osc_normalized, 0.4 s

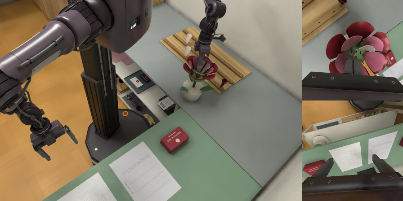R 71 -450 959, 42 0 -91, 42 89 19, 110. L 343 297 998, 12 -15 -98, 48 -86 19, 2. Base. Camera 510 -612 1822, -25 54 -81, 85 52 8

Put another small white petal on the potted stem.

[0.000, 0.000, 0.000, 0.000, 0.000, 0.000, -1.00, 0.002, 0.002, 0.008, 0.000, 0.000, 0.000, 0.51, 0.000, 0.000, 0.000]
